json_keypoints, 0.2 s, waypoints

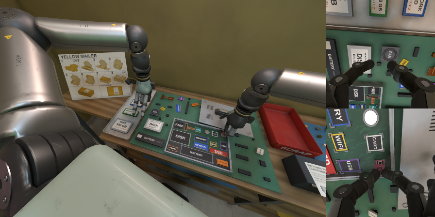R 536 -95 56, -2 -1 -100, 98 21 -2, 1, tips 0 -10 145, 23 87 140, 0 9 146, -23 86 140. L 447 332 134, 0 0 -100, 98 20 0, 21, tips 0 20 145, 23 -102 130, 0 -18 146, -23 -102 130. Base. Head 30 48. Camera 123 41 551, 58 34 -74, 50 -86 0
{"right": {"points": [538.2, -94.1, 176.3, 525.6, -97.5, 56.5, 545.7, -93.3, 56.1], "thumb": [0.0, -9.7, 144.6], "index": [23.0, 87.1, 140.4], "middle": [0.0, 8.6, 146.3], "ring": [-23.0, 86.5, 140.3]}, "left": {"points": [447.0, 332.1, 253.8, 466.6, 336.0, 133.8, 426.9, 327.7, 133.9], "thumb": [0.0, 20.2, 144.7], "index": [23.0, -102.0, 129.8], "middle": [0.0, -18.1, 146.5], "ring": [-23.0, -102.0, 129.8]}, "base": [0.0, 0.0, 0.000], "head": [0.528, 0.833]}

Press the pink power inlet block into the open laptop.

{"right": {"points": [538.1, -94.9, 171.6, 526.5, -96.6, 51.7, 546.1, -92.5, 51.4], "thumb": [0.0, -6.4, 143.1], "index": [23.0, 87.4, 139.9], "middle": [0.0, 2.2, 143.8], "ring": [-23.0, 87.1, 140.1]}, "left": {"points": [447.1, 332.0, 253.8, 466.4, 335.8, 133.7, 427.2, 327.6, 133.8], "thumb": [0.0, 20.0, 144.7], "index": [23.0, -103.5, 129.1], "middle": [0.0, -17.6, 147.0], "ring": [-23.0, -103.5, 129.1]}, "base": [0.0, 0.1, 0.000]}
